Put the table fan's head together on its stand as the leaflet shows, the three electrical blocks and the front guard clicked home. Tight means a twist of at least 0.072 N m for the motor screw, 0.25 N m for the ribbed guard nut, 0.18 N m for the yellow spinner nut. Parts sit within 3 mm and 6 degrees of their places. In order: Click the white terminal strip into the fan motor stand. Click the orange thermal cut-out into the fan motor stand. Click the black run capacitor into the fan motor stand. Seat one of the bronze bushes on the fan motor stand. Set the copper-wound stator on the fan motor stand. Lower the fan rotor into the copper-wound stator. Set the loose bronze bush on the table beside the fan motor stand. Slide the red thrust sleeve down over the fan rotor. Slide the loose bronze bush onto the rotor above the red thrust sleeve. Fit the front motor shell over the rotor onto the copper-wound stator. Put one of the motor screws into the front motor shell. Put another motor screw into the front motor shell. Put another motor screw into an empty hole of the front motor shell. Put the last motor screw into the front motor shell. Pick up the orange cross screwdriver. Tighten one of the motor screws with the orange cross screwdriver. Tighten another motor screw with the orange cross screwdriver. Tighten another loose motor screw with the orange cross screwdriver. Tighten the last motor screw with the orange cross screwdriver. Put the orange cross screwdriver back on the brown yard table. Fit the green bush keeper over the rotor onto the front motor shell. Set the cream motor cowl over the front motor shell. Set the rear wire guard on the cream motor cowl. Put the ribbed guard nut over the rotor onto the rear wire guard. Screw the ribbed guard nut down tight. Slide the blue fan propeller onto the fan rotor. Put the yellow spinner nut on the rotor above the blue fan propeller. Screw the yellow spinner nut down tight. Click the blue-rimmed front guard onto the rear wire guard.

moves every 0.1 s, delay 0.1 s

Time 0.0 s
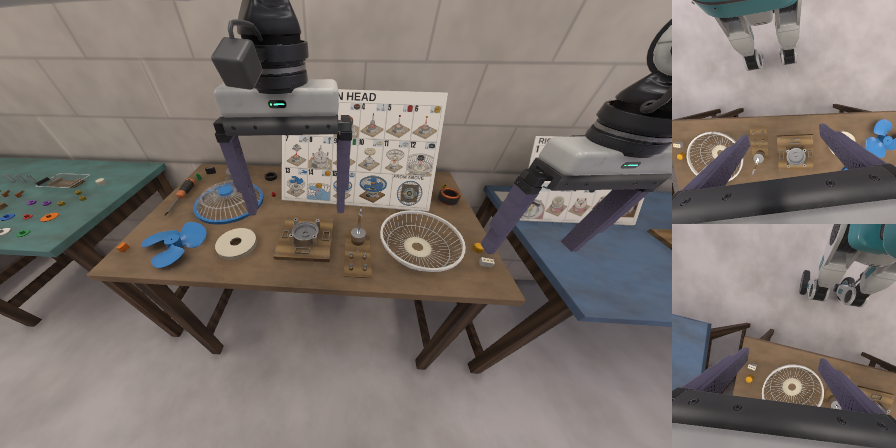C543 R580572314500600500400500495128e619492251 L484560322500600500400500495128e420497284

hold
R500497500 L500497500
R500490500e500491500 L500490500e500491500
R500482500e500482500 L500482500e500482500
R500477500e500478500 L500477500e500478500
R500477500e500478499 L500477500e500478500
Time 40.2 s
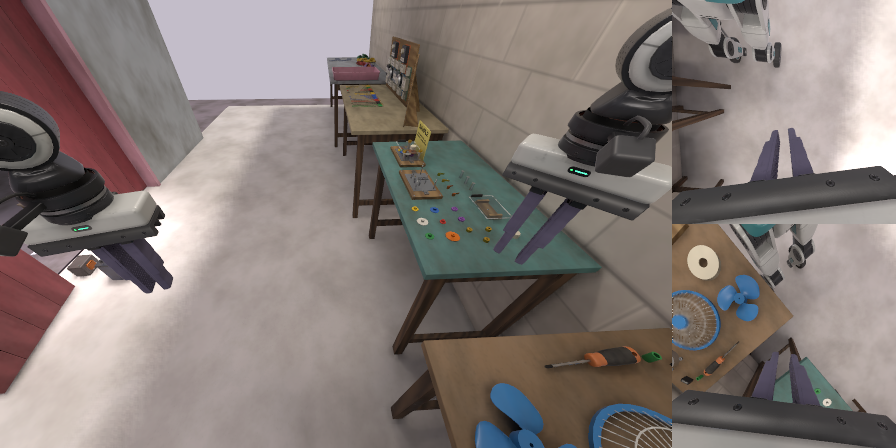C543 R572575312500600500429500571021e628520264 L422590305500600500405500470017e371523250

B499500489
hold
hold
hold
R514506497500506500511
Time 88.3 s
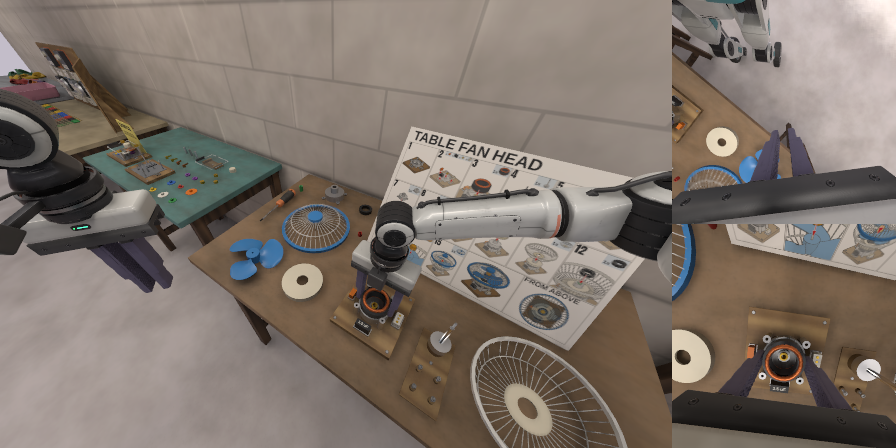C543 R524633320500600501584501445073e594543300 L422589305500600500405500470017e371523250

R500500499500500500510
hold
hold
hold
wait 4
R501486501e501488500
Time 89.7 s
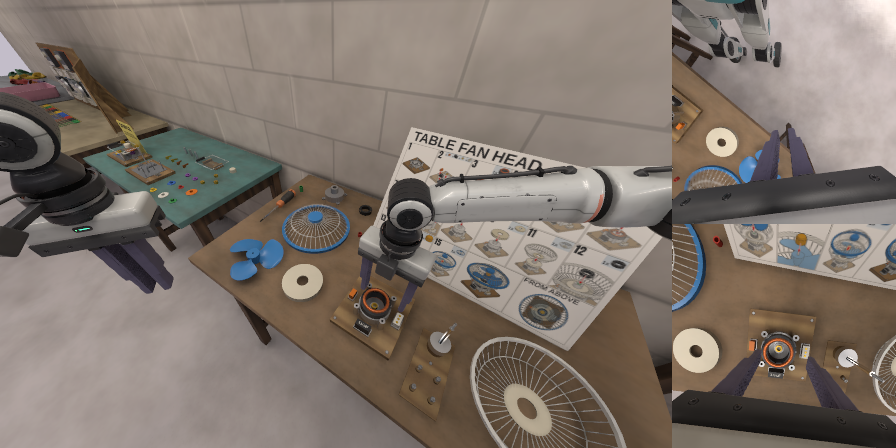C543 R528619318500600501582501443083e598536298 L422590305500600500405500470017e371523250

R534473478500505500500 L500499500
R536475476500505499466
R537476475499505499500
R537478476499505499500
R534484478499504500500
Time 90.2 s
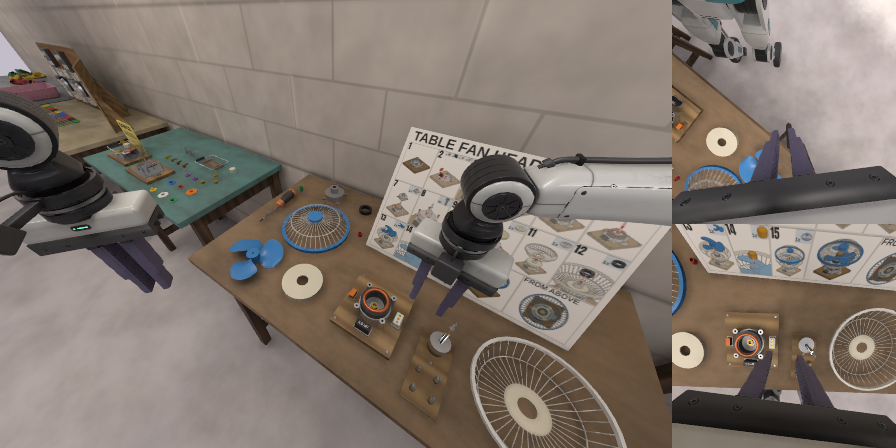C543 R547605305500600501577501436043e617530283 L422589305500600500405500470017e371523250

R528491481499503500500
R519503487499503499500e513501481
R510511494499502499500
R504509498
R501504499
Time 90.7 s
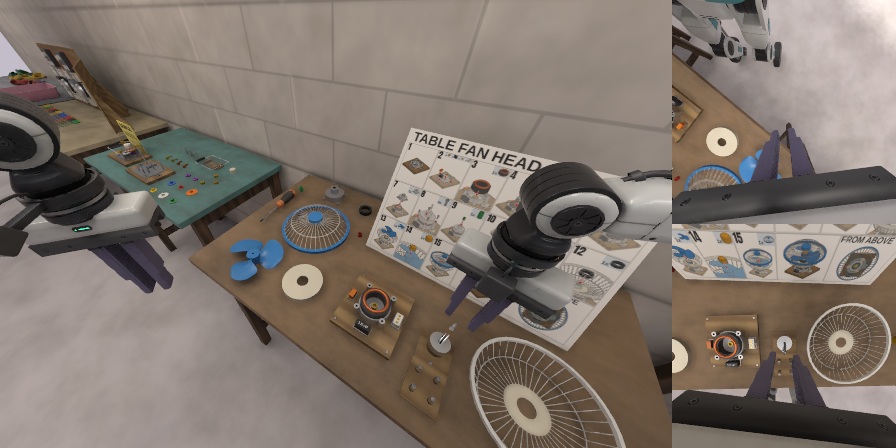C543 R558604298500600500573501432030e628531270 L422590305500600500405500470017e371523250

hold
hold
hold
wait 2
R500513500
R500526500
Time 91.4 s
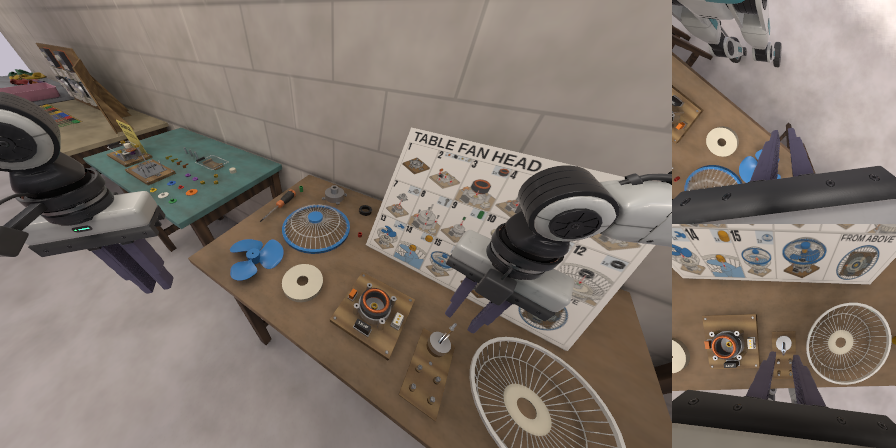C543 R558605298500600500573500432030e628531270 L422590305500600500405500470017e371523250

R500532500
R500533501
R500533500
R500531500
R500525500
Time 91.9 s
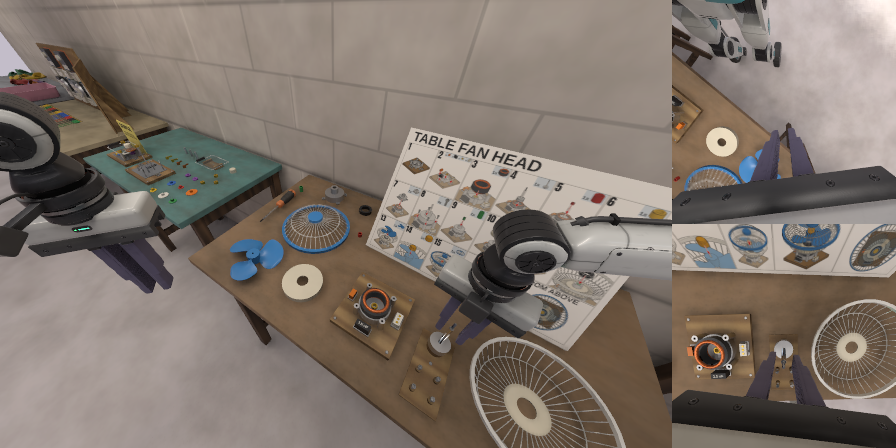C543 R558621298500600500573500432030e627538272 L422590305500600500405500470017e371523250

R500518500
R500510500e498500503
hold
hold
R500499500500500500470
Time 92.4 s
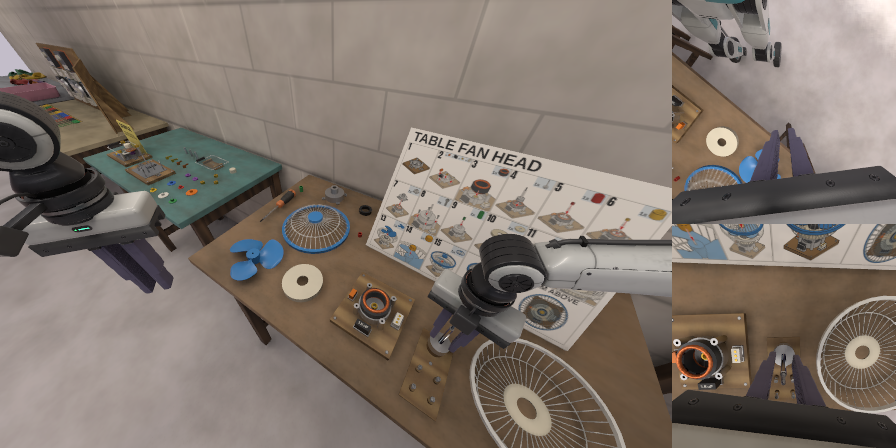C543 R558630298500600500573500432030e626540274 L422590305500600500405500470017e371523250

hold
hold
hold
hold
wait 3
R500488500
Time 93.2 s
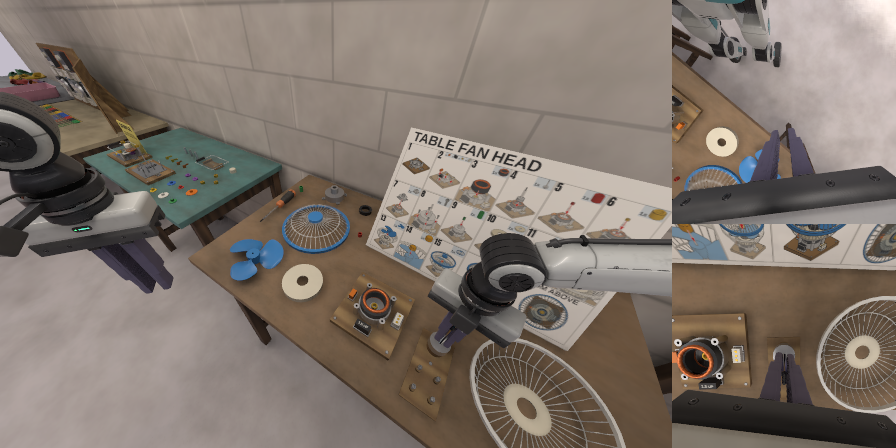C543 R558630298500600500573500432009e626540273 L422590305500600500405500470017e371523250

R498477501
R493473504
R487475508
R479478515
R472482520
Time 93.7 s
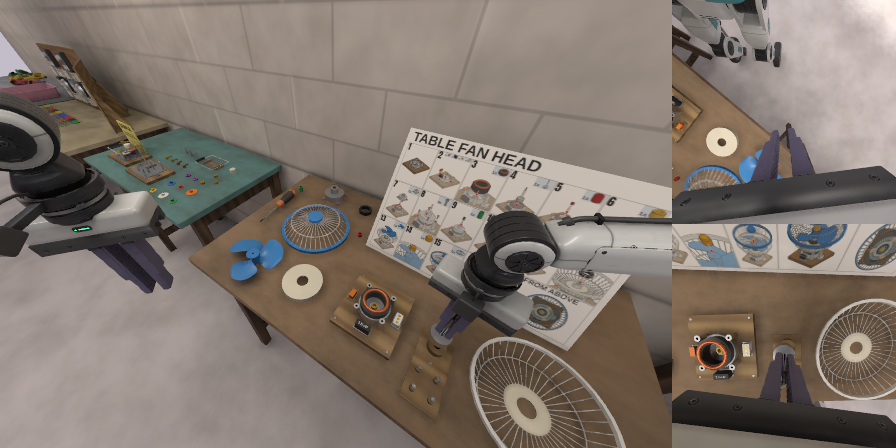C543 R555619300500600500573500432009e624536275 L422590305500600500405500470017e370523250

R466484523
R463485524
R462486525e465490529
R463488525e466491525
R468494522e470496520
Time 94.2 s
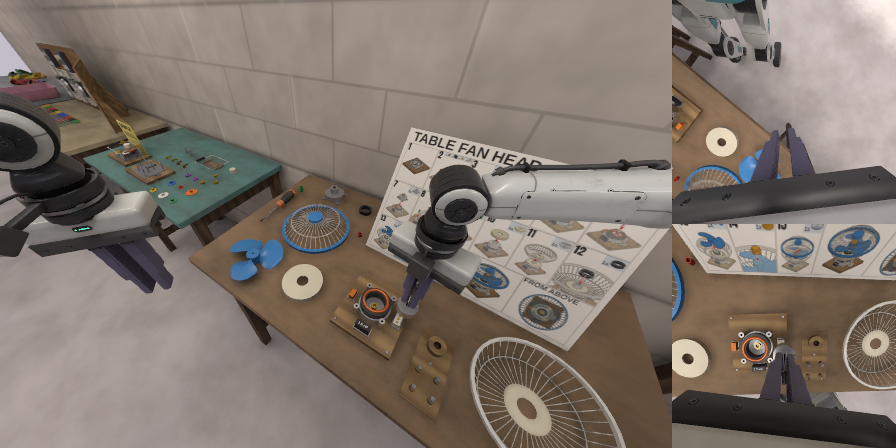C543 R537611312500600500573499432009e608532291 L422590305500600500405500470017e371523250

R475500517e475500515
R484507511
R491512506
R496509502
hold
